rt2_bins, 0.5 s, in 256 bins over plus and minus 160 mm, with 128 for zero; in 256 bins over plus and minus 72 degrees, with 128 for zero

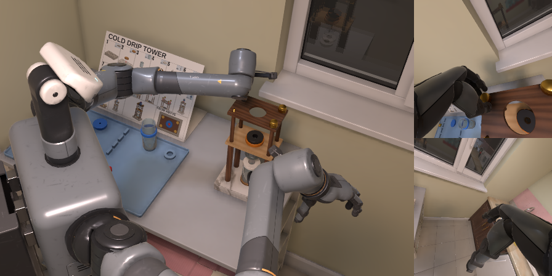R 542 -224 1337, 0 0 -100, 100 0 0, 96, tips 17 -13 122, 29 106 123, 6 107 125, -18 107 121. L 652 353 1161, 1 -2 -100, -45 -89 1, 27, tips 17 -25 124, 26 -69 125, 6 -69 124, -13 -40 66. Base. Camera -14 -780 2315, 30 62 -72, 91 -40 3

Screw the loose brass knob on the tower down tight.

0 128 128 128 128 128 128 0 128 128 128 128 128 128 128 128 128 128 128 128 128 128 128 128 128 144 182 128 128 128 128 128 128 128 128 128 128 128 128 128 128 128
